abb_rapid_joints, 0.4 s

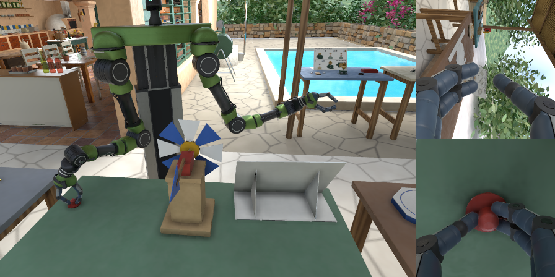R joints 55 -19 124 159 72 33, 229 -490 23, 0 3 -100, -4 100 3, 15, tips 0 -16 145, 12 15 146, -12 18 146. L joints 85 20 85 -52 43 -111, 284 881 334, 70 71 -6, 8 1 100, 17, tips 0 18 145, 12 -17 147, -12 -16 146. Torso joints 553. Base. Camera 1340 -194 797, -85 28 -44, 33 95 -2
T_ROB_R: MoveAbsJ [54.7,-19.4,123.9,159.3,71.9,33.5], vmax, fine, tool0;
T_ROB_R: g_MoveTo 15.1;
T_ROB_R: Set_thumb [0.0,-15.8,144.7];
T_ROB_R: Set_index [11.5,15.3,146.4];
T_ROB_R: Set_middle [-11.5,17.6,146.3];
T_ROB_L: MoveAbsJ [85.4,19.7,85.4,-52.4,43.2,-111.3], vmax, fine, tool0;
T_ROB_L: g_MoveTo 17.0;
T_ROB_L: Set_thumb [0.0,17.6,145.3];
T_ROB_L: Set_index [11.5,-16.6,146.6];
T_ROB_L: Set_middle [-11.5,-16.4,146.2];
Set_torso [553.2];
Set_base [0.0,0.0,0.0];

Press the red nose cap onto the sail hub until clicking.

T_ROB_R: MoveAbsJ [47.0,-17.9,133.3,155.2,83.4,32.8], vmax, fine, tool0;
T_ROB_R: g_MoveTo 0.0;
T_ROB_R: Set_thumb [0.0,-8.6,143.1];
T_ROB_R: Set_index [11.5,8.5,143.8];
T_ROB_R: Set_middle [-11.5,11.4,144.8];
T_ROB_L: g_MoveTo 17.4;
T_ROB_L: Set_thumb [0.0,17.3,145.2];
T_ROB_L: Set_index [11.5,-16.9,146.7];
T_ROB_L: Set_middle [-11.5,-16.5,146.2];
Set_base [0.0,0.1,0.0];
